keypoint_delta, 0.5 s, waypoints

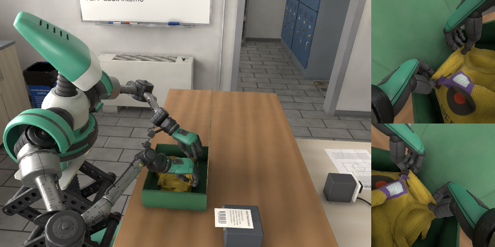R 21 741 878, 31 95 10, 90 -32 31, 0, tips 19 44 122, 21 61 126, 4 59 126, -12 52 121, -28 54 109. L 37 737 1005, 31 94 -14, -82 34 46, 0, tips 15 -48 120, 23 -59 126, 3 -57 125, -12 -50 121, -28 -52 109. Base. Camera 1597, 0 49 87, 100 -1 0

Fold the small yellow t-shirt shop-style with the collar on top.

R491467500497500501489503498t498512495i500485494m500493497r500500500l500500500 L492467499490502501491503501t506471481i496526487m502511494r500500500l500500500 B500500500
